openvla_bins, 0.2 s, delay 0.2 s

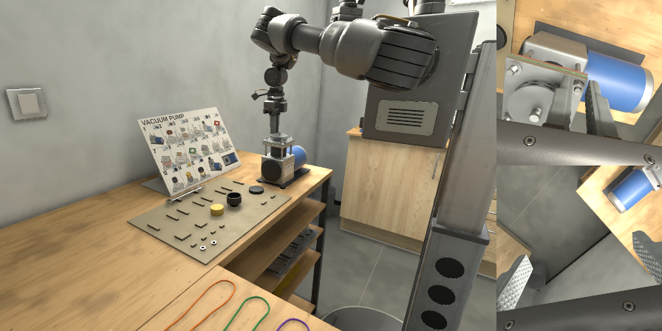R 377 -482 1080, -1 94 34, -91 13 -39, 110. L 106 -143 1116, 0 94 34, 53 -29 80, 15. Base. Camera 444, 0 -94 -34

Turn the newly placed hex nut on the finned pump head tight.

128 128 128 128 128 128 255 130 132 129 128 103 119 35 128 128 128
